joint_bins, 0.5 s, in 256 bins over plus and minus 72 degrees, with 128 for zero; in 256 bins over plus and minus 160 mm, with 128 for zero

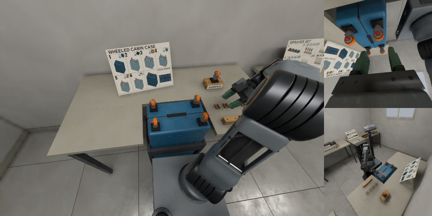R joints 46 10 103 23 95 37, 344 -188 201, -2 59 -81, -100 -5 -1, 50. Torso joints 389. Base. Head -5 52. Camera 15 159 609, 61 -6 -79, -9 -100 0

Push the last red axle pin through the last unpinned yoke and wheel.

done
